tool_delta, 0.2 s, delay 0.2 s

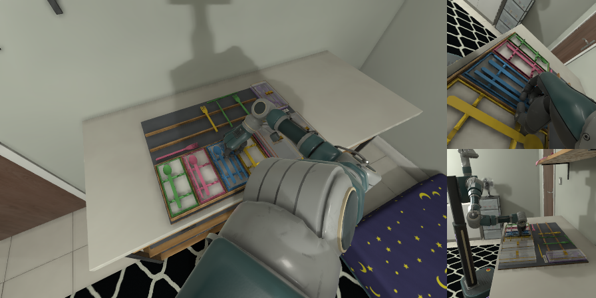R 37 626 401, -10 99 -5, -88 -11 -46, 0, tips 18 36 106, 20 54 108, 7 45 65, -10 42 58, -21 41 53. Base. Head -56 55. Camera 657, 0 82 57, 100 0 0

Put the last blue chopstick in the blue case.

R500500503500500500501t501503499i500497499m500500500r500500500l501500500 B500500500 E501500
